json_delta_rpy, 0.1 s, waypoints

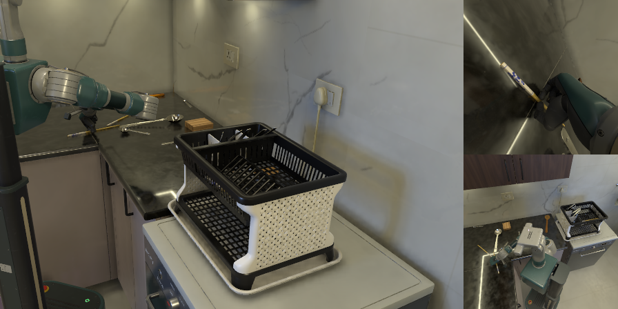R 526 52 -2, 29 -18 -94, 55 83 1, 0, tips 18 35 105, 19 54 107, 7 43 72, -10 40 64, -21 39 57. Base. Camera -1134 -1058 761, 88 23 -41, 27 -96 4

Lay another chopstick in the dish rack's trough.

{"arm": {"position": {"x": 0.3, "y": -0.7, "z": 0.0}, "grip": 0.01, "thumb": {"thumb_x": 0.0, "thumb_y": 2.1, "thumb_z": 0.1}, "index": {"index_x": 0.1, "index_y": -2.0, "index_z": 0.0}, "middle": {"middle_x": 0.0, "middle_y": 0.0, "middle_z": -3.0}, "ring": {"ring_x": 0.0, "ring_y": 0.0, "ring_z": -3.0}, "little": {"little_x": 0.9, "little_y": 0.0, "little_z": -1.8}}, "base": {"forward": 0.0, "left": -0.1, "turn_left": 0.0}}
